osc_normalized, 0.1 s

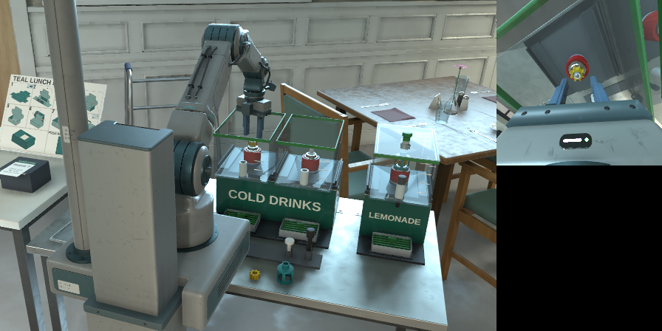R 714 34 983, 0 -1 -100, -34 -94 0, 43. Base. Camera -857 -427 1620, 87 26 -42, 30 -95 3

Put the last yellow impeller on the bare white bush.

[-0.112, -0.030, 0.086, 0.000, -0.001, 0.042, 0.22, 0.000, 0.000, 0.000]
